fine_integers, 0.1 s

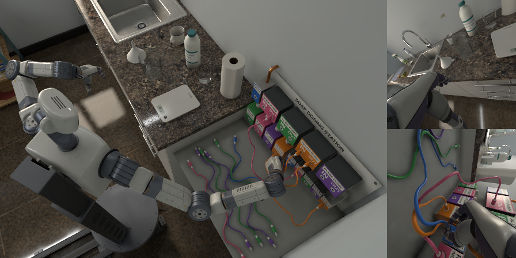R 472 -767 106, 59 -50 -63, 54 83 -15, 8, tips 15 30 124, 15 63 125, 6 44 74, -10 40 66, -21 39 59. L 402 199 272, 0 0 -100, -100 0 0, 96, tips 15 12 123, 21 -106 124, 4 -106 125, -13 -107 122, -28 -104 102. Base. Camera -152 -688 1375, 42 26 -87, 47 -88 -4
47194,-76727,10642,5795,22283,-4692,780,1510,3039,12417,1540,6276,12524,639,4361,7411,-964,4002,6596,-2103,3880,5929,40198,19857,27152,22221,-22195,-7,9600,1510,1200,12309,2107,-10567,12423,400,-10621,12530,-1252,-10689,12155,-2813,-10439,10221,0,0,0

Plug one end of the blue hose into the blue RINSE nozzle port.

46754,-76769,10502,5800,22367,-4687,313,1510,3434,12416,1591,5882,12522,633,4370,7431,-969,4022,6619,-2071,3861,5926,40184,19849,27159,22221,-22197,-6,9600,1510,1197,12309,2107,-10566,12423,400,-10620,12530,-1252,-10689,12155,-2813,-10439,10221,5,-2,4
